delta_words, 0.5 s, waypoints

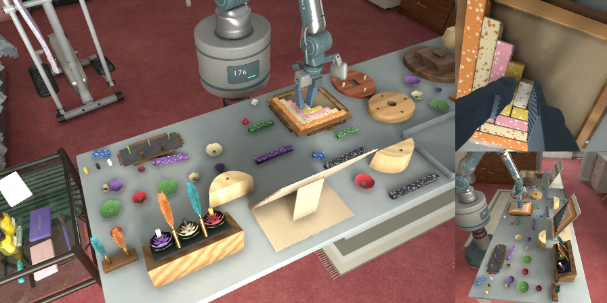R 265 830 1022, 1 100 0, 91 -1 42, 22. Base. Camera 860, -3 73 69, 100 5 0

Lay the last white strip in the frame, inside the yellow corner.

R right 4 up 16 away 4 tipaway 0 open 5 B500501500
